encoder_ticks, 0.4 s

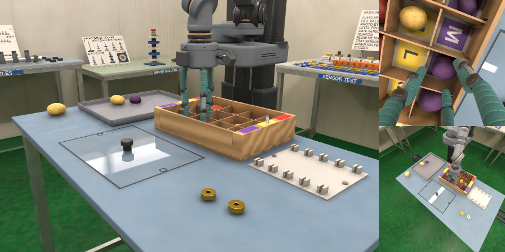R joints -78 53 51 79 -16 58 34, 499 339 70, 0 0 -100, 43 90 0, 58. Torso joints 796. Base. Camera 1081 1015 336, -60 -74 -32, -78 63 0
1160,2657,2624,2951,1871,2710,2438,58,796,0,0,2048

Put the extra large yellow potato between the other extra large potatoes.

1175,2649,2583,2956,1858,2753,2423,74,796,0,0,2048
